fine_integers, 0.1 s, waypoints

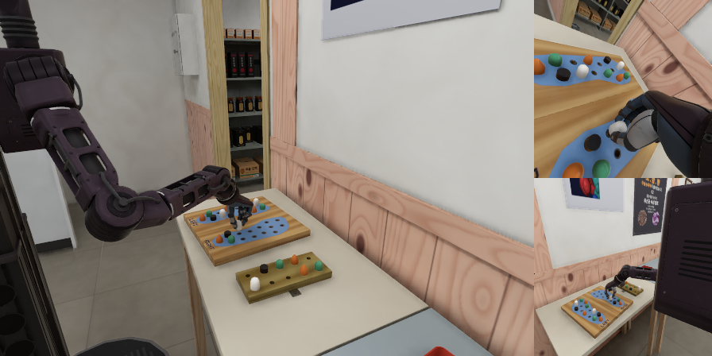R 472 -216 59, 0 0 -100, 92 39 0, 13, tips 13 26 104, 20 52 105, 5 52 105, -9 36 47, -18 35 43. Camera 100 -945 491, 52 79 -33, 83 -55 -2
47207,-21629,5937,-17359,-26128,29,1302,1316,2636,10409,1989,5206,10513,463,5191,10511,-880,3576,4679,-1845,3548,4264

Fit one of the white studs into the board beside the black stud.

47227,-21649,4741,-17560,-26022,24,66,1520,5118,9393,1774,3957,10072,441,3832,9887,-896,3591,4649,-1811,3553,4273
